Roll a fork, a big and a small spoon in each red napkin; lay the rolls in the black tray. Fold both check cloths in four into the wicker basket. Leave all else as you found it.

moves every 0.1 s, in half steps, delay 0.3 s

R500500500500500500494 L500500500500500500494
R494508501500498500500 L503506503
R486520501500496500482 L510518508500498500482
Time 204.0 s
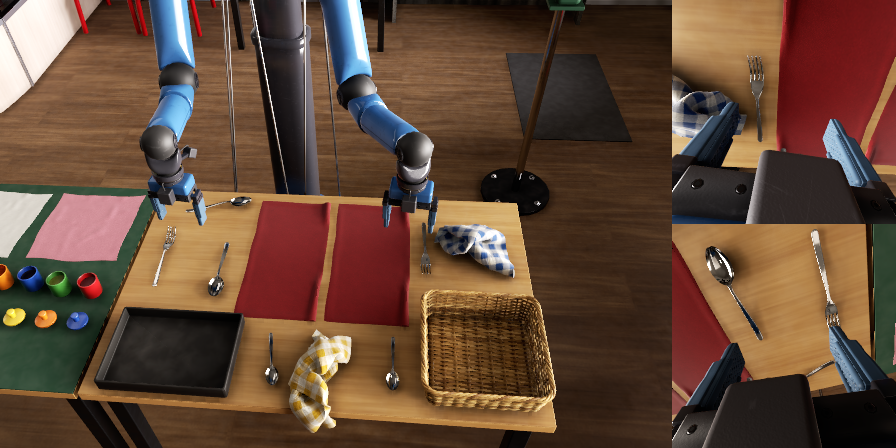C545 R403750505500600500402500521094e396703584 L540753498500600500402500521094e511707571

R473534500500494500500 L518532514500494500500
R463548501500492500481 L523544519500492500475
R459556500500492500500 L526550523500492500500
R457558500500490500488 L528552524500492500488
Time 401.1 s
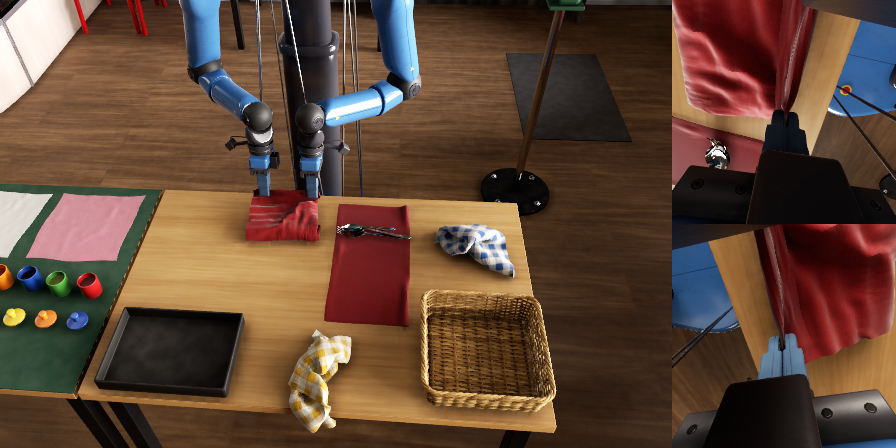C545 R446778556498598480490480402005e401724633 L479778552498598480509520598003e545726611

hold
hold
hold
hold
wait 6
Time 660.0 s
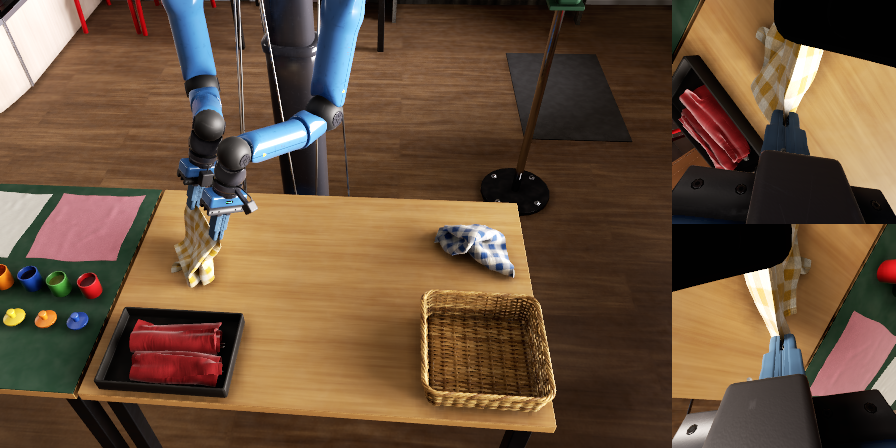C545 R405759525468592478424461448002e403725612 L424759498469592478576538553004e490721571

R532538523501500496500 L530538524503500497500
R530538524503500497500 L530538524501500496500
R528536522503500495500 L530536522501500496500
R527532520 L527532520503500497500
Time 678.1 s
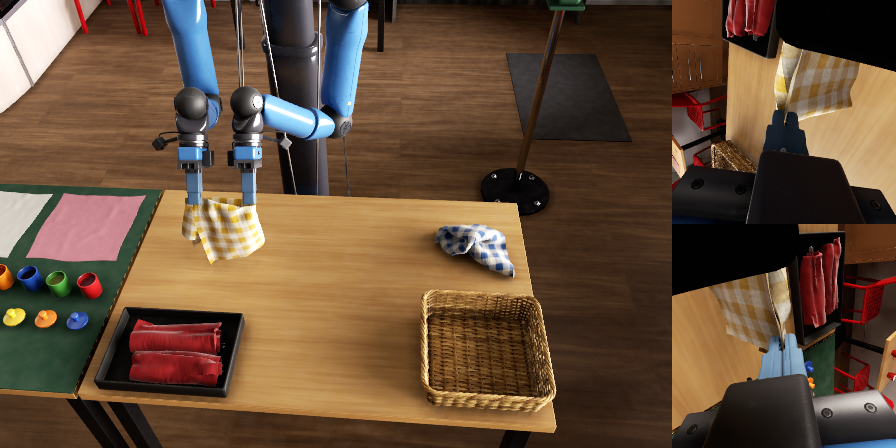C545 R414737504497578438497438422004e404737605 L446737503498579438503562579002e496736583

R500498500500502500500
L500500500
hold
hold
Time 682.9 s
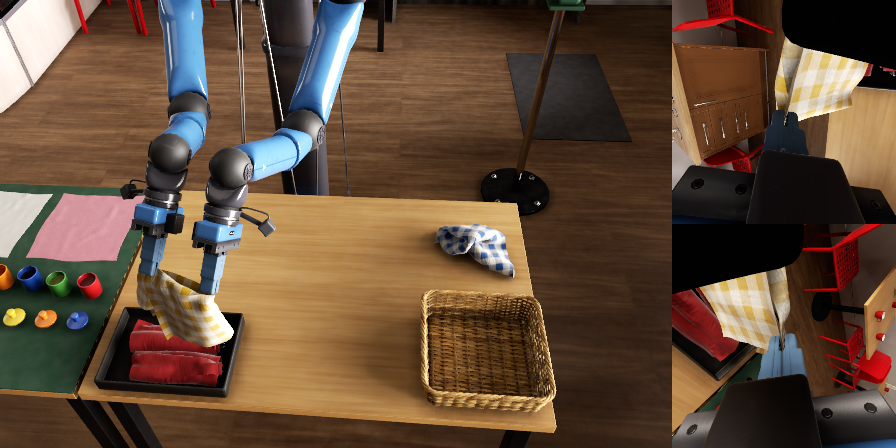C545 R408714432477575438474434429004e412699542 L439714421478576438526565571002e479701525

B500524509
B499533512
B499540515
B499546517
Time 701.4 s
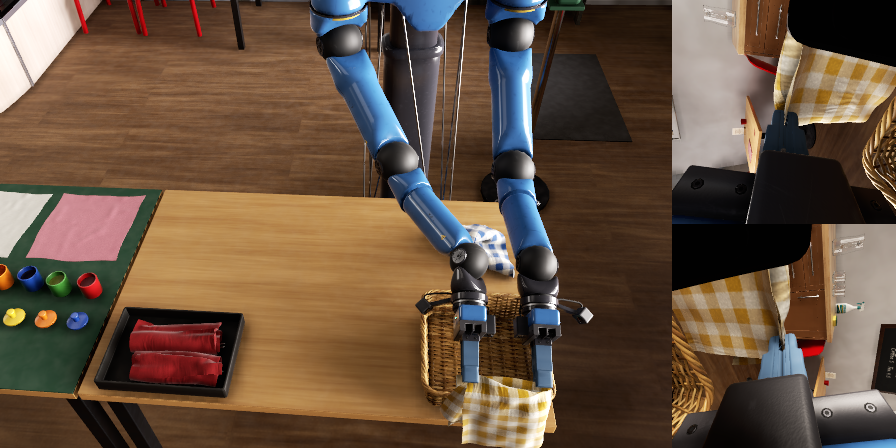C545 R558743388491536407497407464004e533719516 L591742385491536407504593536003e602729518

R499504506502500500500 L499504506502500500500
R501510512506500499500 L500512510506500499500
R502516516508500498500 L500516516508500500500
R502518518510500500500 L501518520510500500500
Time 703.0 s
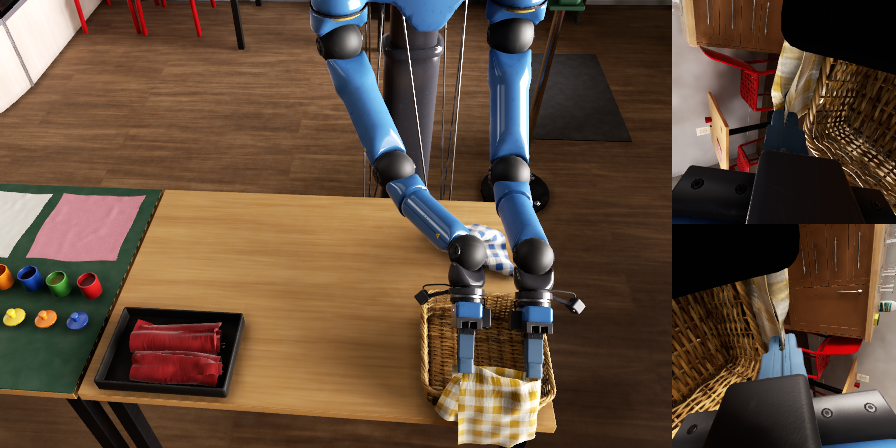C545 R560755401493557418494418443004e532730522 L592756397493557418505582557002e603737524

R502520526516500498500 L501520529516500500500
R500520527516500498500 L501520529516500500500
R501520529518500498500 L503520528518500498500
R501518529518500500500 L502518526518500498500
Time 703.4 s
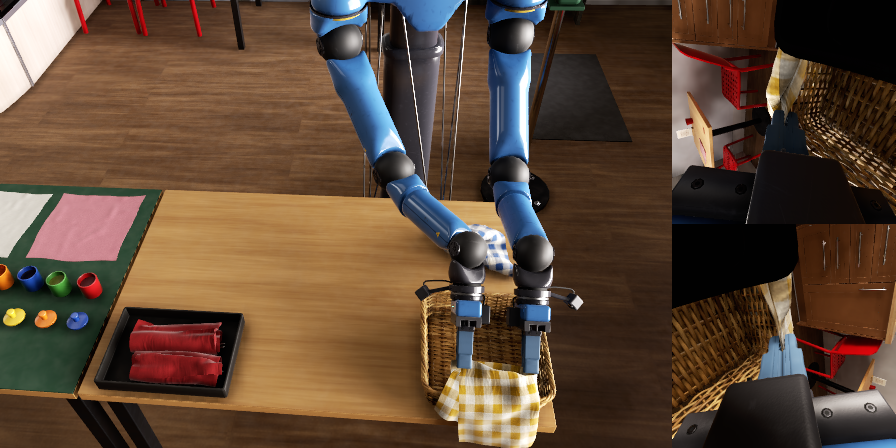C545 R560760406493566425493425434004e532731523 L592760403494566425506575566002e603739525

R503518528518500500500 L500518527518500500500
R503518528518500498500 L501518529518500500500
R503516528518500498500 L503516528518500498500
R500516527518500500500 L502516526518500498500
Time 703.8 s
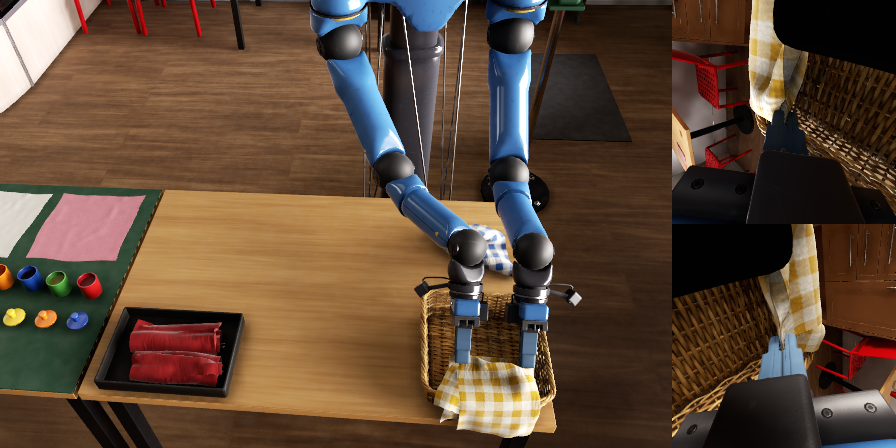C545 R561765413494577436493436424004e532732523 L593765410494577436507564577002e603739525

R500516527518500500500 L500516527518500500500
R502514526518500498500 L502516526518500500500
R502514524518500498500 L502514526518500498500
R502514524518500500500 L502512526518500498500
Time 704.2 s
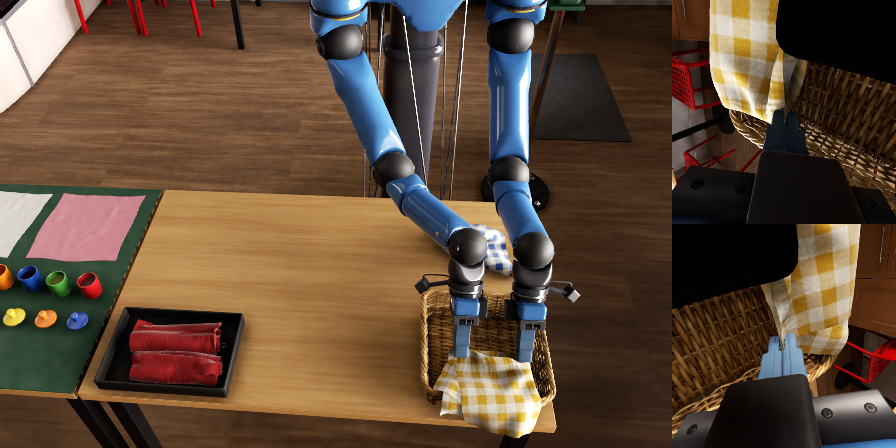C545 R561769418495584446492446416004e532731523 L593769415495584446508554584002e603738524

R502514526518500500500 L500512527516500500500
R503512528516500498500 L502512526516500500500
R502512526516500498500 L502514526516500498500
R502512524514500499500 L502512524514500499500
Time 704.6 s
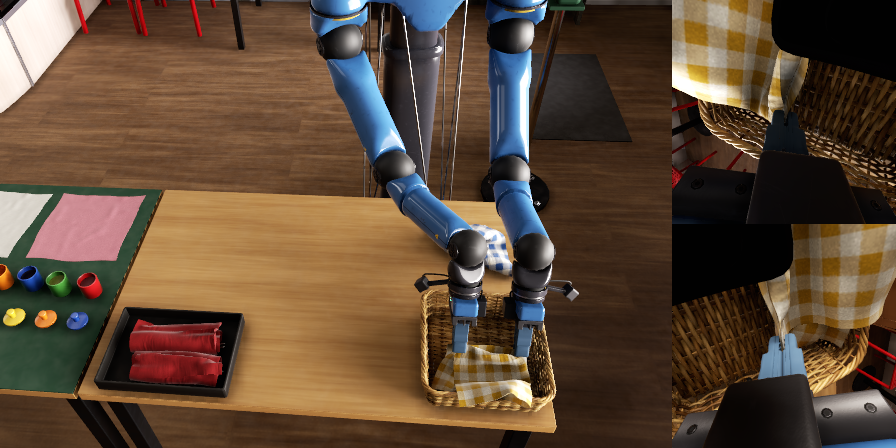C545 R562772425496591460491459409004e533729521 L594773422497591460508541591002e603737523

R502510524514500499500 L502512524514500499500
R502510524514500499500 L502510524514500499500
R501510522512500499500 L501510522512500499500
R501510522510500500500 L501510522510500500500
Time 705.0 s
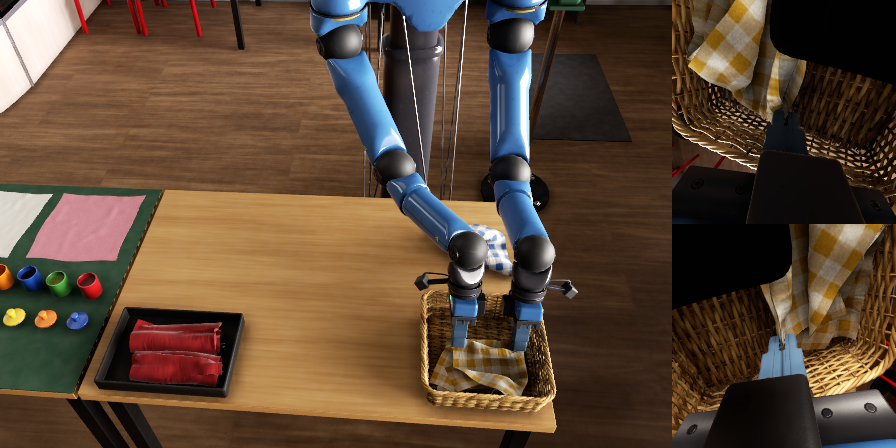C545 R563776430498595470491470405004e532728521 L595776427497595470509530595002e602736523

R501510522510500500500 L501510522510500500500
R501508522508500500500 L501510522508500500500
R501508522508500500500 L501508522508500500500
R501508522508500498500 L501508520508500500500
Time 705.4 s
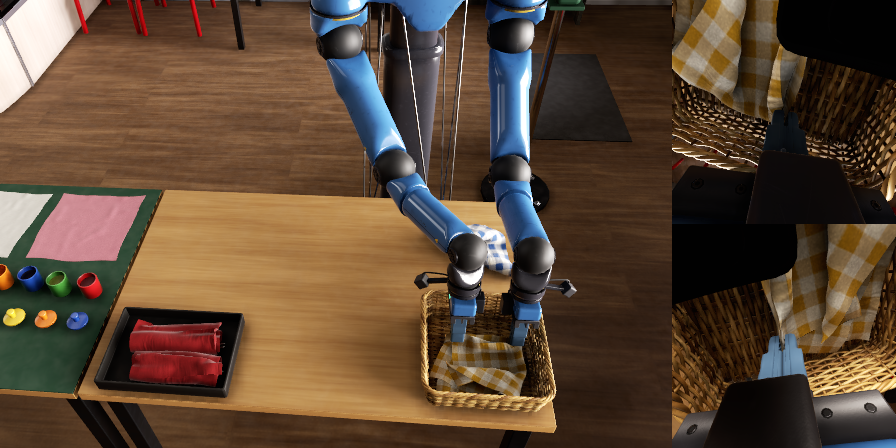C545 R563778435498598478491478403004e532728521 L595778432498598478509522597002e602736523

R501510520508500498500 L501506520506500499500
R501510520506500501500 L501508520506500499500
R503506520506500501500 L501508520506500501500
R502506518506500499500 L502506518506500501500
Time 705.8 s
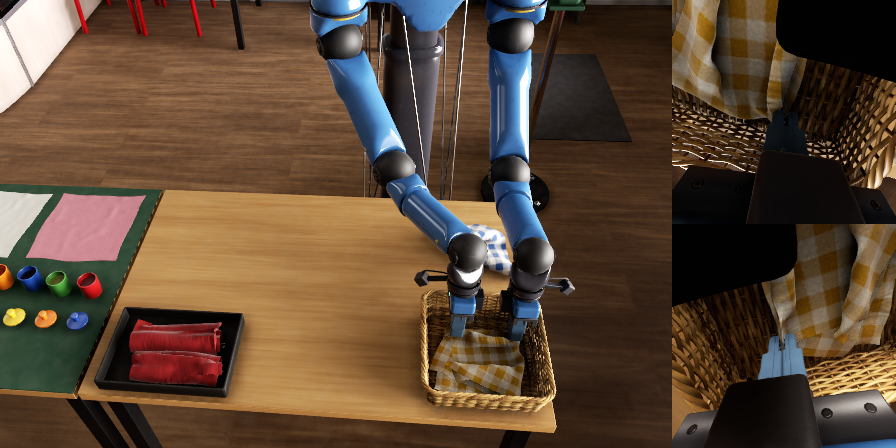C545 R563780440499599484490484402004e532730522 L595780436498599485509516598002e603737524

R500506516506500499500 L502506516506500499500
R499506515506500501500 L501504514506500499500
R501506512 L500504510
R500504508504500499500 L500502508504500501500
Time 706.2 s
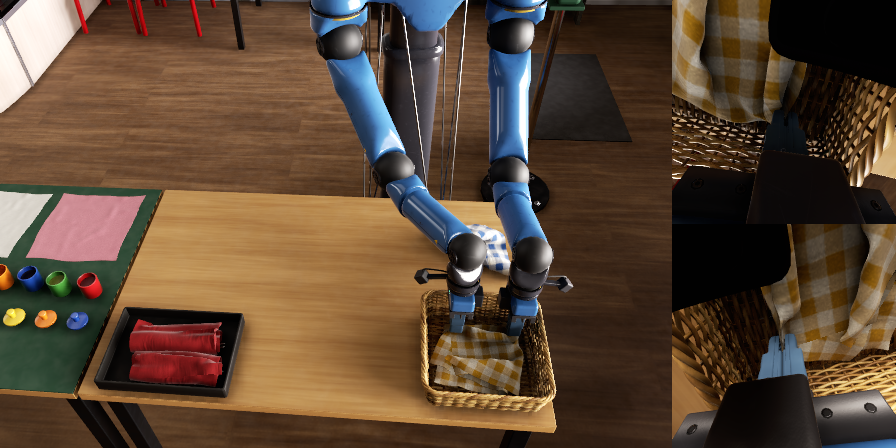C545 R564781444499599489490489401004e532732523 L596782441499599489509511599002e603739525

R499504504504500499490
hold
hold
R500502502 L500502500
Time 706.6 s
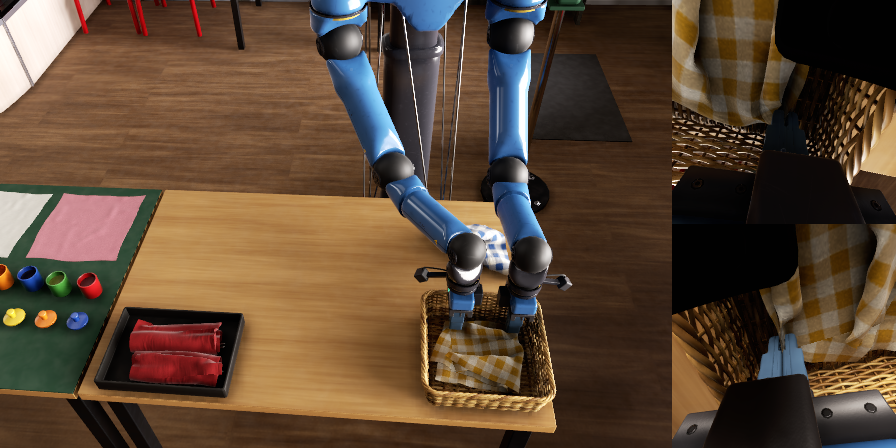C545 R564782446500600492490492401005e532733524 L596782443499600492509508599003e603740526

hold
hold
hold
R500502500 L500500500
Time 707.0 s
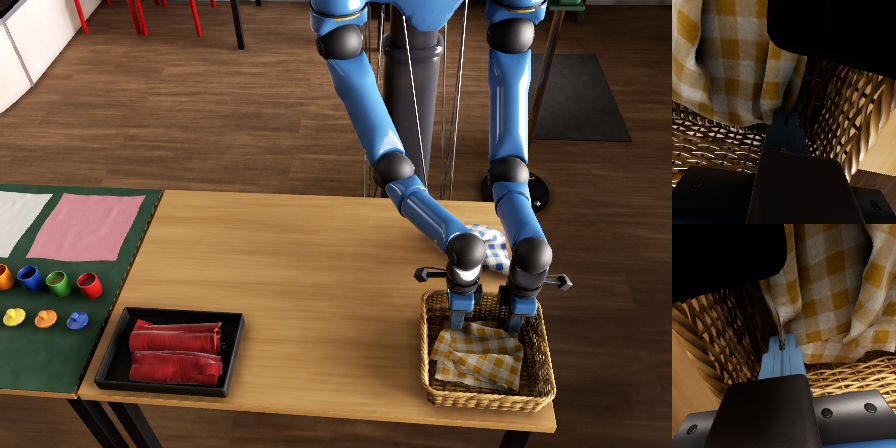C545 R564782446500600492490492401004e532732523 L596782443499600493509507599003e603740526

R500496500e500492502 L500492500e500492502
R500486500e499484502 L500482500e500482502
R500474500e500472502 L500472500e500472502
R498462500e500466502 L500464500e500464500
R499454502e500464502 L500454500e500462500
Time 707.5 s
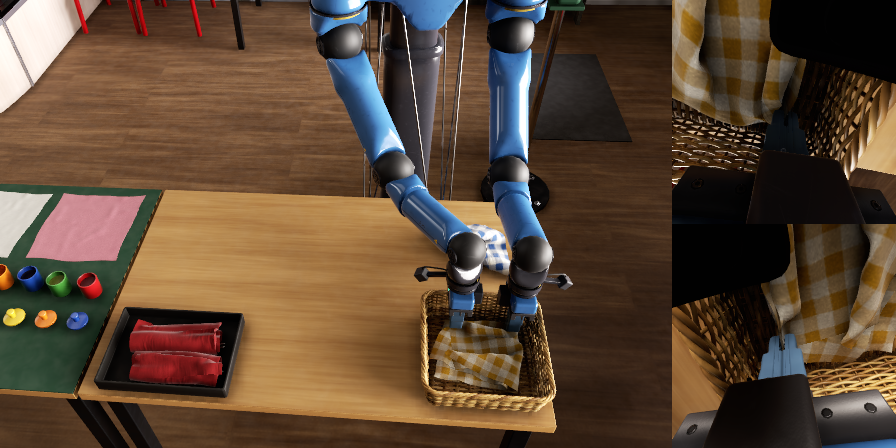C545 R564780446500600493490493401004e532730523 L596781443499600493509507599002e603738526

R500454502e500464502 L500454500e500462500
R500460500e500462502 L500460500e500464500
R500462500e500462502 L500464500e500464502
R500464500e500464502 L500462500e500464502
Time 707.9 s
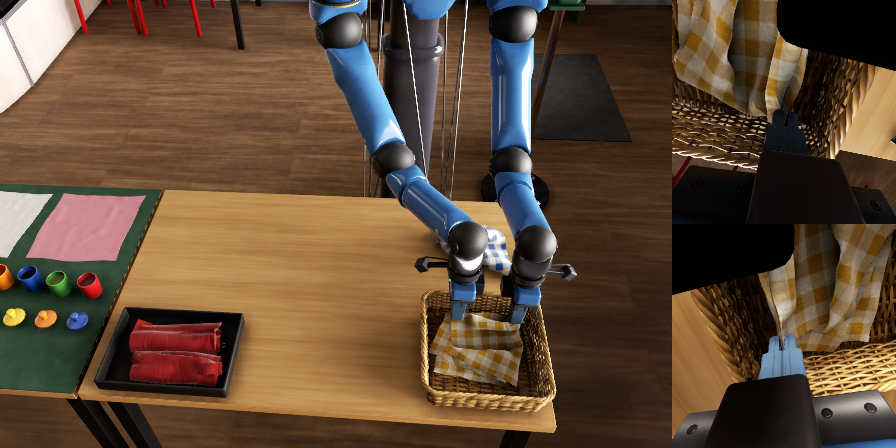C545 R564772446500600493490493401004e532725523 L596772443499600493509507599002e603732525

R500464500498500500500e500464502 L500462500e500464502
R500462500e500462502 L500460502e500462502
R500458502e500458500 L500460502e499462502
R500456502e500458500 L500458500e500460500
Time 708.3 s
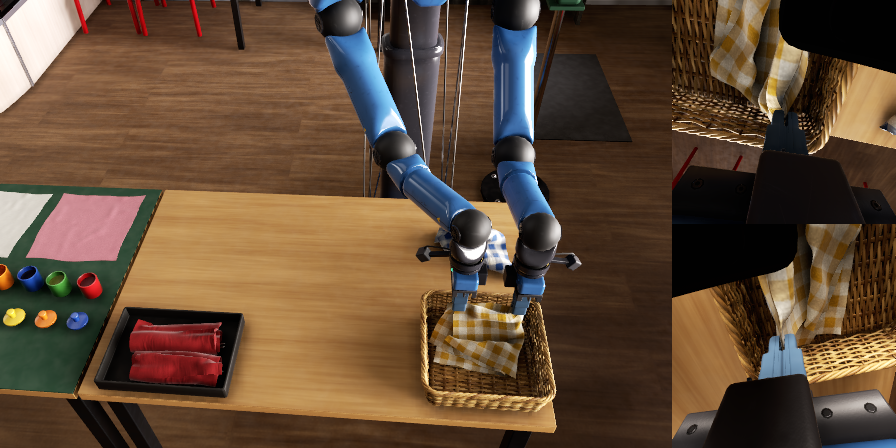C545 R564764446500600493490493401004e532716523 L596764443499600493509507599002e603724525

R500460500e500458500 L500460500e500460500
R500460500e500458500 L498458500e499460502
R500460500e500458500 L498460500e499462502
R500458500e500460500 L500458500e500462500
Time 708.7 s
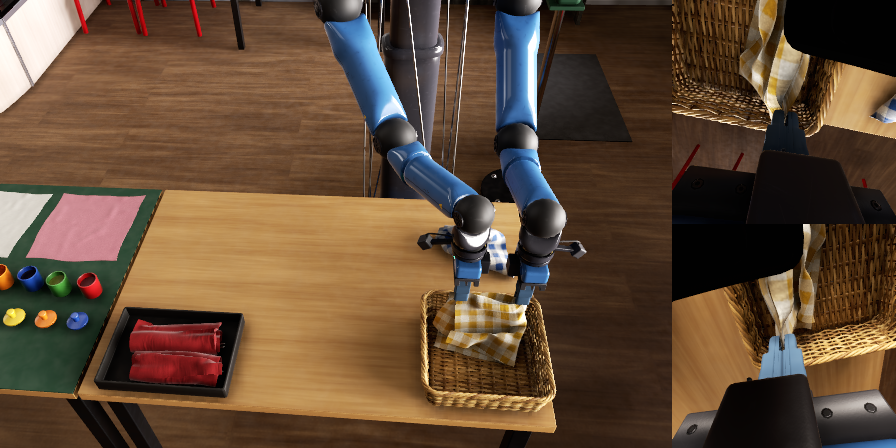C545 R564755446500600492490492401004e532708524 L596755443499600493509507599002e603715525

R500460500e500462500 L500460500e500464502
R500462500e500462500 L500462500e500464502
R499464502e500462500 L500466502e500464502
R499458502e500460500 L500460502e500462502
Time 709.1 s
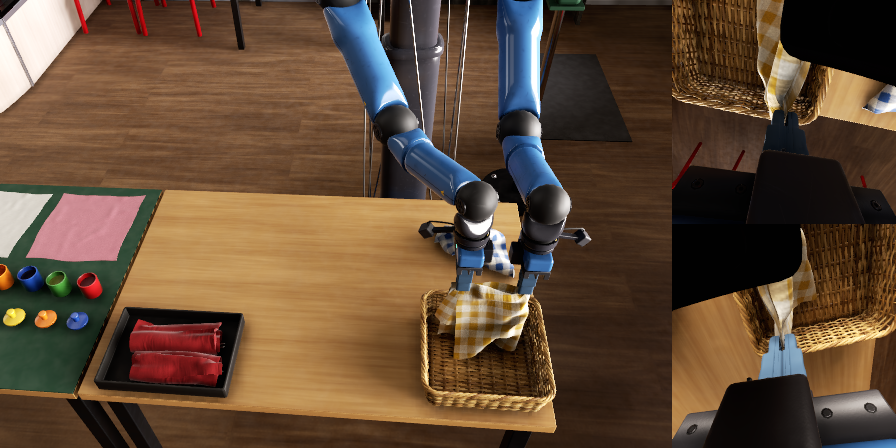C545 R564745446500600492490492401004e532696523 L596745443499600493509507599002e603704525

R500458500e500458500 L500458500e500460500
R500460500e500458498 L500460500e500462500
R500460502e500460500 L500460500e500462502
R500460502e500460500 L500460500e500462502
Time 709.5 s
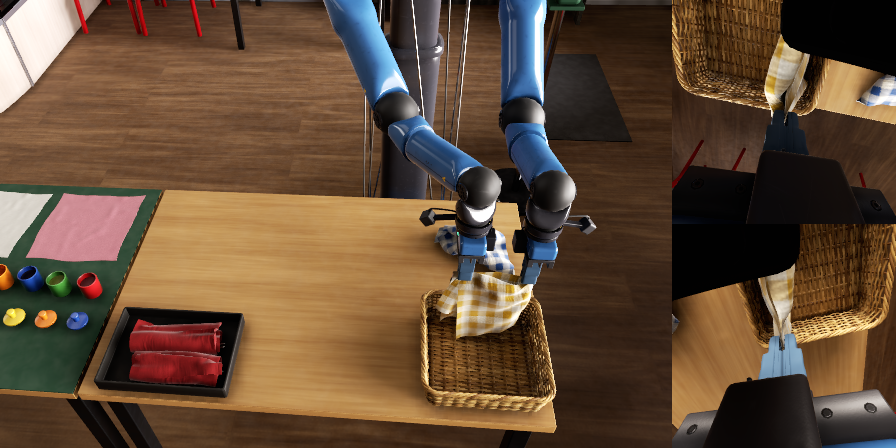C545 R564737446500600492490492401004e532690524 L596737443499600493509507599002e603697525

R500462500e500460500 L500460500e500462502
R500462500e500460500 L500462502e500464502
R500462500e500460500 L500462500e499464502
R500468500e500462500 L500468500e499464502
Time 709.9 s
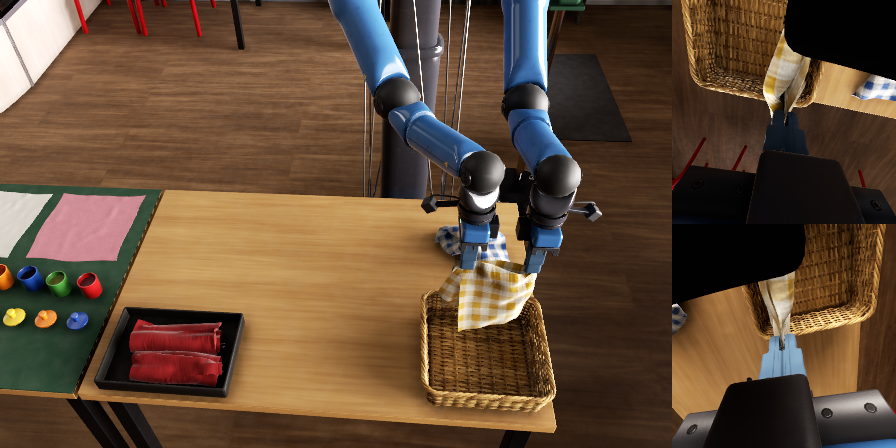C545 R564728446500600492490492401004e532681524 L596728443499600493509507599002e603688525

R499478502e498468500 L498476500e499470502
R499488502e498482500 L498488500e499484502
L500496500
hold
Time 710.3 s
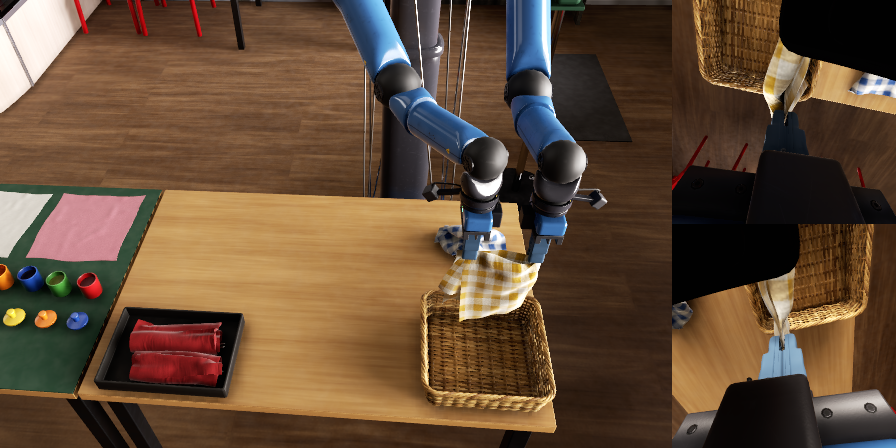C545 R564720446500600492490492401004e532671524 L596721443499600493509507599002e603678526

hold
hold
R500496500
hold
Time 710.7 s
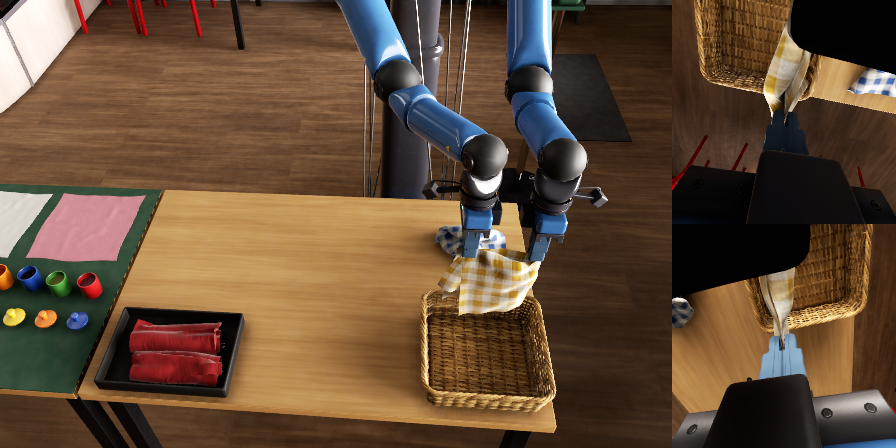C545 R564720446500600492490492401004e532671524 L596720443499600493509507599002e603677526

hold
B500499499
B500490489
B499476473
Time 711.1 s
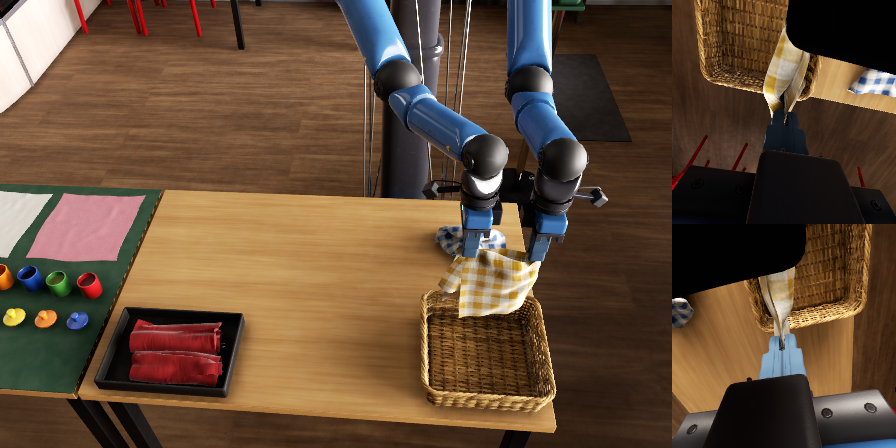C545 R564720446500600492490492401004e532670524 L596720443499600493509507599002e603677526

B498462458
B497454451
B498454450
B498462458
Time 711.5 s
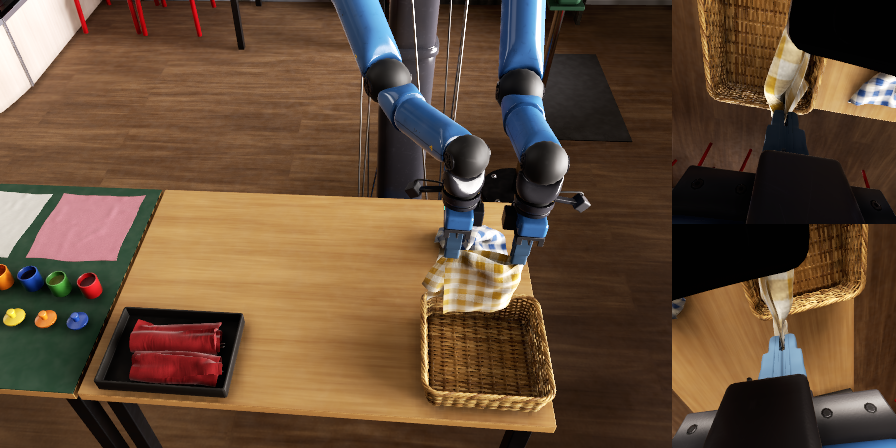C545 R545720446498600492483492402004e516670526 L576721440497600493516507598002e587677522

L507496504498500500500 B499476473
B499492490
hold
hold
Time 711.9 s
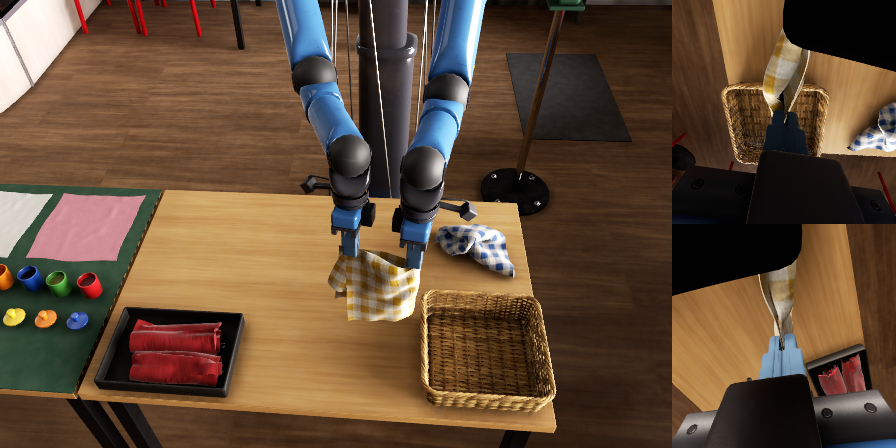C545 R499720450500600492470492405004e487670532 L530720441499600493529507595002e557678520

hold
hold
hold
hold
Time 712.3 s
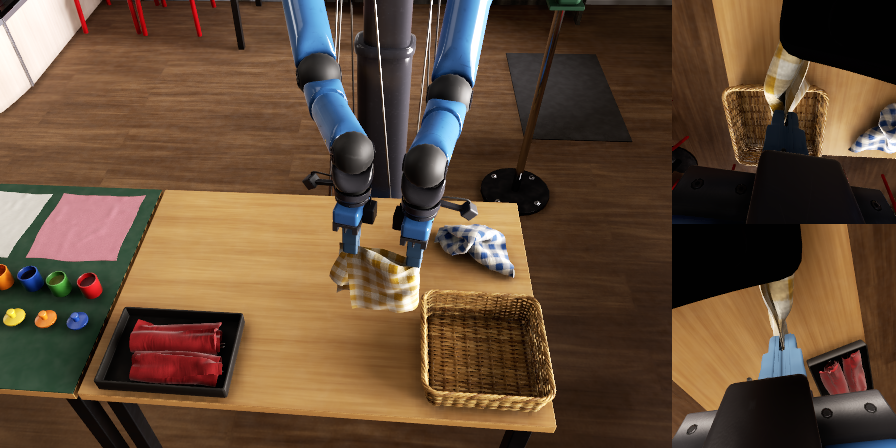C545 R507720450497600492471492405004e489670532 L538720440497600493528508596002e559678520

L502498501
hold
hold
B500500500
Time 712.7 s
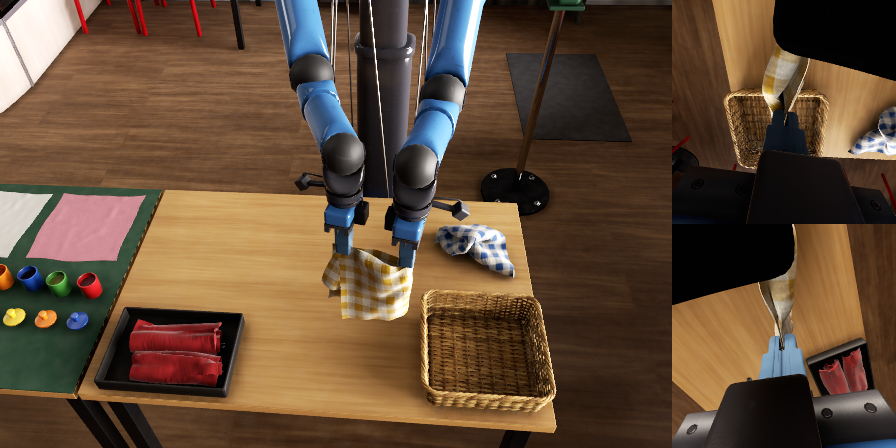C545 R502720450499600492470492405004e487670532 L532720441498600492529508595002e557678520

hold
hold
hold
hold
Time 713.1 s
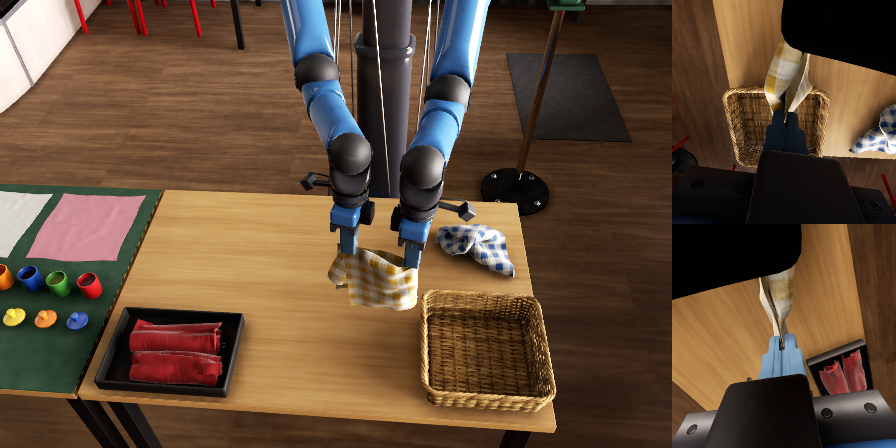C545 R504720450498600492471492405004e488670532 L535720440497600493529508595002e558678520

hold
hold
hold
hold
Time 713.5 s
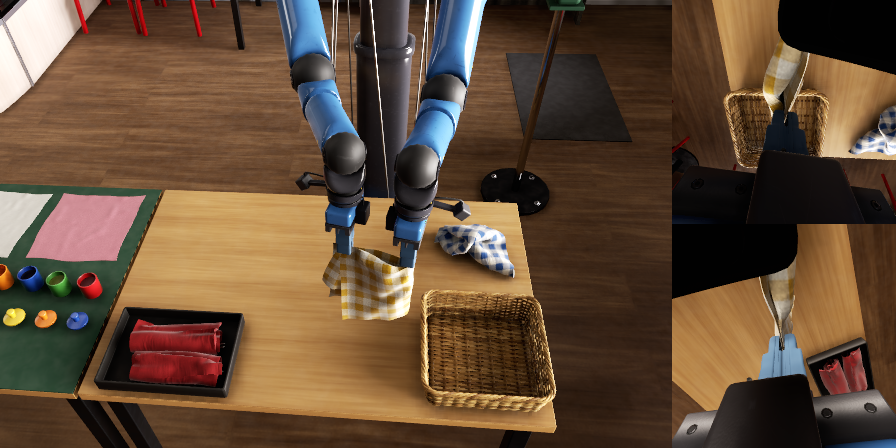C545 R503720450498600492470492405004e487670532 L533720441498600492529508595002e557678520

hold
hold
hold
hold
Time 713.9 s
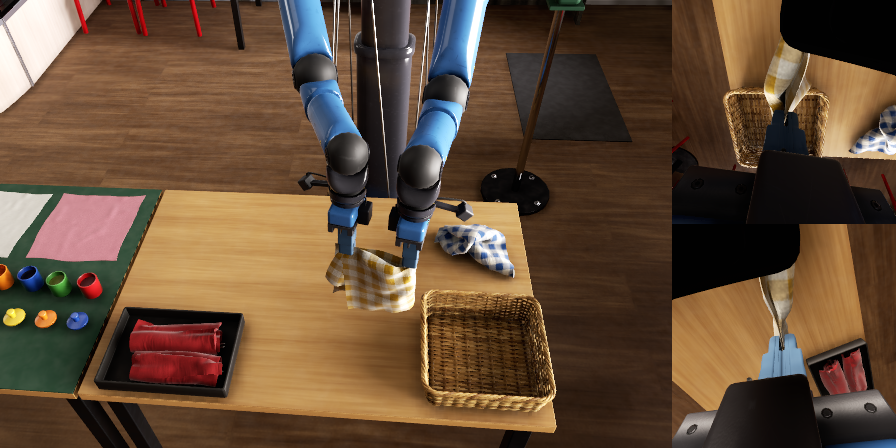C545 R503720450498600492470492405004e488670532 L534720440498600493529508595002e557678520

hold
hold
hold
hold
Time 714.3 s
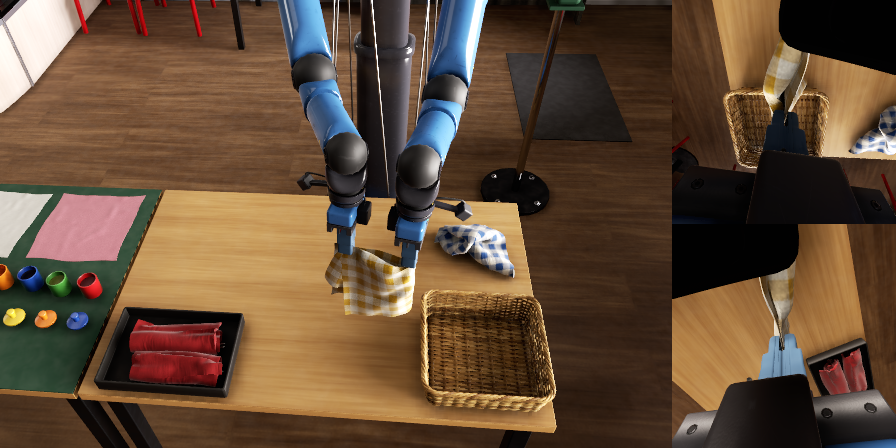C545 R503720450498600492470492405004e488670532 L534720440498600492529508595002e557678520

hold
hold
hold
hold
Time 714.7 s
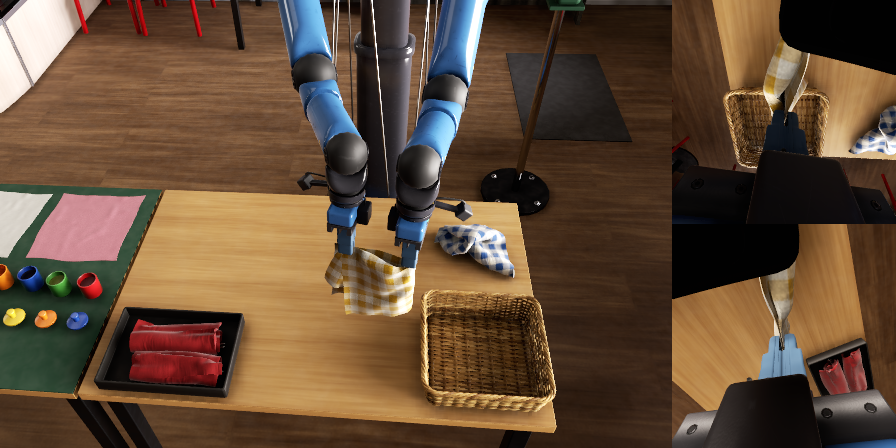C545 R503720450498600492470492405004e488670532 L534720440498600493529508595002e557678520

hold
hold
hold
hold
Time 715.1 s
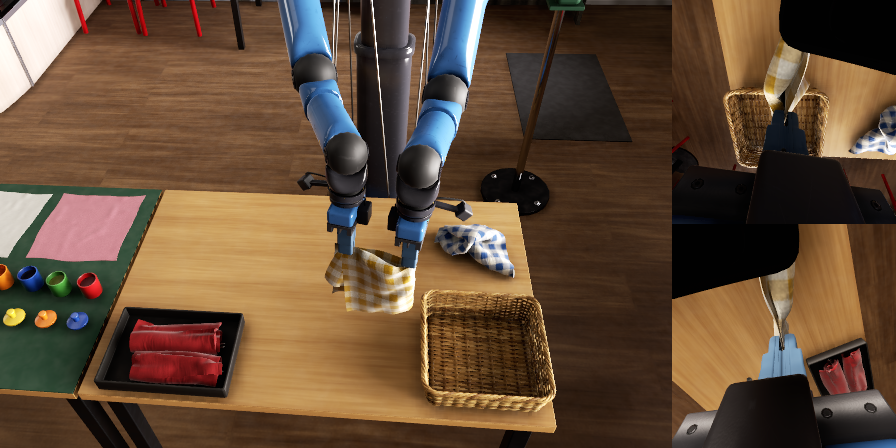C545 R503720450498600492470492405004e488670532 L534720440498600492529508595002e557678520

hold
hold
R487502507496504501500 L486502503496504501500
R474504512491508504500 L473504507491506504500
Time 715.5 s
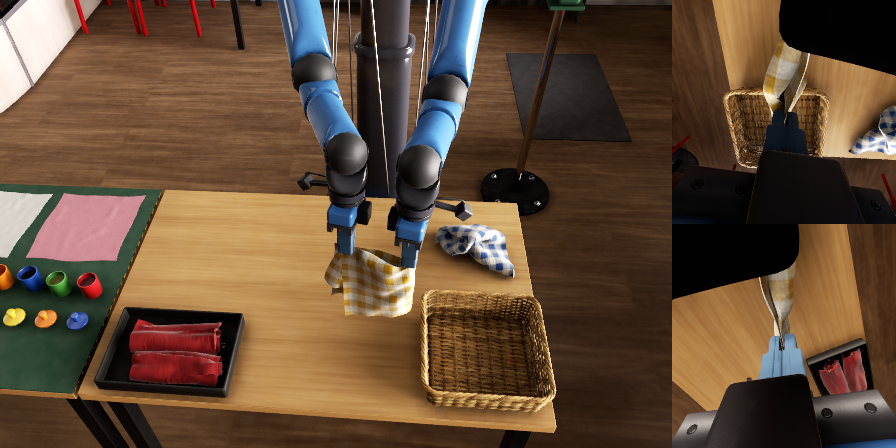C545 R503720450498600492470492405004e488670532 L534720440498600492529508595002e557678520

R463506517485510508500 L459506510485510508500
R458508522483512508500 L451506512481512509500
R455510525481514509500 L451508512481514509500
R457508525481514509500 L451508510481514509500
